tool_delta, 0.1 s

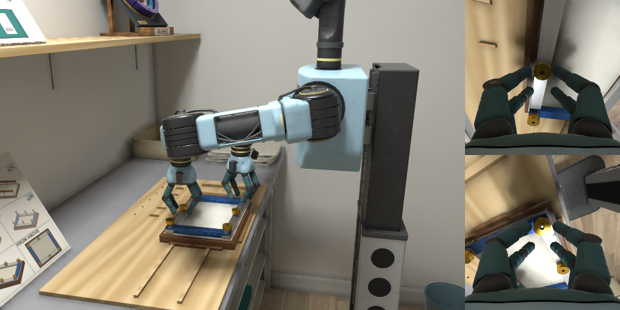R 25 511 1269, 0 100 0, 82 0 -58, 30, tips 19 -23 131, 19 23 131, -19 21 131, -19 -21 131. L -146 517 1187, 0 100 0, 100 0 -6, 32, tips 19 24 131, 19 -24 131, -19 -22 131, -19 22 131. Base. Camera 1403, 0 29 96, 100 0 0

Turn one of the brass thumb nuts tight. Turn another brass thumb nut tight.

R503510499500500430500i500499500m500502501r500498501 L504510500501500431501t500500500i500499500m500500500r500501500 B500500500
